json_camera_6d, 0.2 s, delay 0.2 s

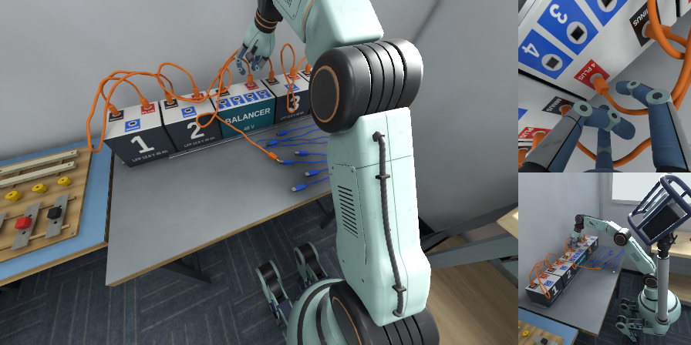R -28 -350 596, -28 28 92, -61 -79 6, 37, tips 0 28 102, 23 13 147, -23 12 147. Base. Camera 448, 0 -59 -81
{"arm": {"position": [-0.028, -0.350, 0.596], "rotation": [-0.741, 0.542, -0.397, -0.609, -0.791, 0.057], "gripper": 0.037, "thumb": [0.000, 0.028, 0.102], "index": [0.023, 0.013, 0.147], "middle": [-0.023, 0.012, 0.147]}, "base": [0.000, 0.000, 0.000]}

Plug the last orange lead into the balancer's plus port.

{"arm": {"position": [-0.028, -0.351, 0.595], "rotation": [-0.737, 0.547, -0.397, -0.613, -0.788, 0.052], "gripper": 0.030, "thumb": [0.000, 0.028, 0.102], "index": [0.015, 0.009, 0.147], "middle": [-0.014, 0.008, 0.147]}, "base": [0.000, 0.000, 0.000]}
